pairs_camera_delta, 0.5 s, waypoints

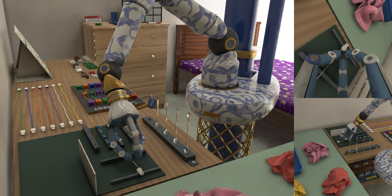R -34 147 696, 31 89 -35, -62 -9 -78, 13, tips 0 -15 146, 12 7 146, -12 7 147. Camera 430, 1 -93 -36

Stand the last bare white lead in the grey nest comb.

position x=+0 y=+22 z=+8 rotation rx=+0.0 ry=-3.0 rz=-1.2 grip=+1 thumb thumb_x=+0 thumb_y=+1 thumb_z=+0 index index_x=+0 index_y=+0 index_z=+0 middle middle_x=+1 middle_y=+0 middle_z=+0
